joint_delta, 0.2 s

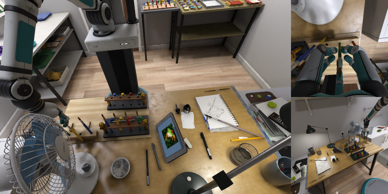R joints 17 45 87 0 48 133, 638 -176 136, -1 0 -100, -87 -50 0, 27, tips 0 -22 147, 20 -7 147, 13 17 147, -12 17 147, -20 -7 147. Torso joints 698. Base. Camera 964 244 668, -65 -2 -76, 6 100 -7

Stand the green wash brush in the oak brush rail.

R500500500500500500490t500505500i495502500m497496500r503495500l505502500 B500500500
